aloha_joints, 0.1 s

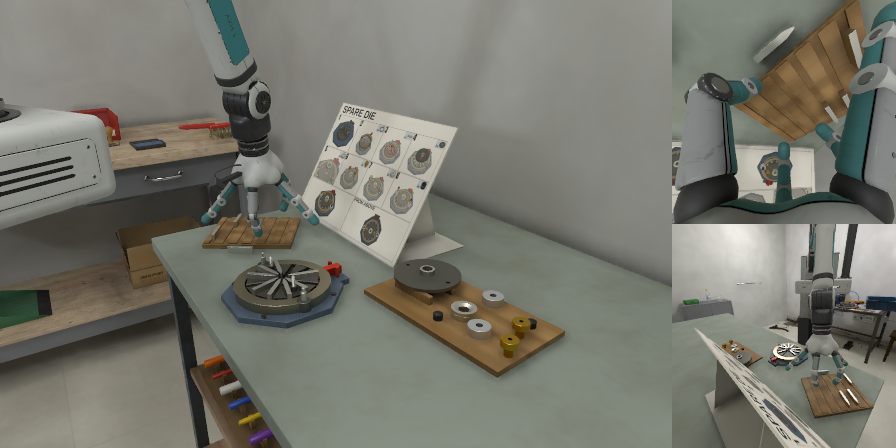R joints -12 53 99 10 17 -25, 623 132 57, 17 9 -98, 87 45 19, 90, tips 0 -53 147, 112 -36 130, 31 43 147, -31 43 147, -113 -37 129. Torso joints 856. Base. Camera -108 -552 433, 76 52 -37, 56 -83 -3
[-0.206, 0.928, 1.727, 0.180, 0.303, -0.438, 0.57, 0.000, -0.053, 0.147, 0.112, -0.036, 0.130, 0.031, 0.043, 0.147, -0.031, 0.043, 0.147, -0.113, -0.037, 0.129, 0.856, 0.000, 0.000, 0.000]

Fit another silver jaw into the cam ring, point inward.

[-0.210, 0.918, 1.742, 0.145, 0.313, -0.402, 0.55, 0.000, -0.051, 0.147, 0.113, -0.037, 0.128, 0.030, 0.041, 0.147, -0.030, 0.042, 0.147, -0.113, -0.036, 0.129, 0.857, 0.000, 0.000, 0.000]
